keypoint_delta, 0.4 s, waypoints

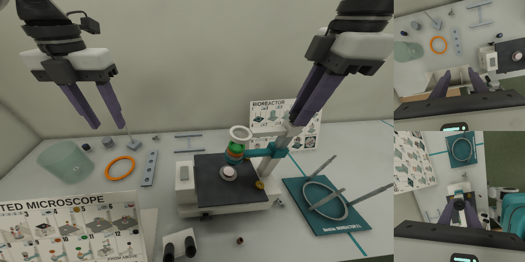R 250 187 263, 0 100 0, -24 0 -97, 32. L -233 215 269, -1 100 0, 100 1 3, 55. Base. Head 2 42. Camera 1364, 0 67 74, 100 0 0

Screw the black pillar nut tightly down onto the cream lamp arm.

R500504500470500514530500486 L501500500500500502500500502 B500500500 E498500
